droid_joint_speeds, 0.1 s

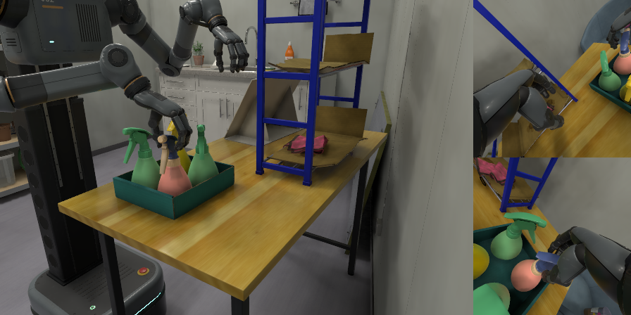R joints 26 37 -50 114 19 -69 43, 539 -46 172, 2 1 -100, 92 39 3, 40, tips 17 18 124, 26 75 125, 6 75 125, -15 75 121. L joints -3 47 9 140 49 -86 17, 472 300 325, 5 -2 -100, -96 26 -6, 52, tips 17 -13 123, 27 -81 124, 6 -81 124, -16 -81 121. Torso joints 724. Base. Camera 1118 -610 413, -53 78 -34, 83 56 -1

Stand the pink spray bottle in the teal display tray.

[0.21, 0.15, 0.07, 0.23, 0.26, -0.23, 0.07, 0.58, 0.000, 0.000, 0.000, 0.000, 0.000, 0.000, 0.000, 0.000, 0.000, 0.000, 0.000, 0.000, 0.02, 0.01, 0.01, 0.00, 0.02, -0.02, 0.01, 0.46, 0.000, 0.000, 0.000, 0.000, 0.000, 0.000, 0.000, 0.000, 0.000, 0.000, 0.000, 0.000, -0.009, 0.000, 0.000, 0.00]
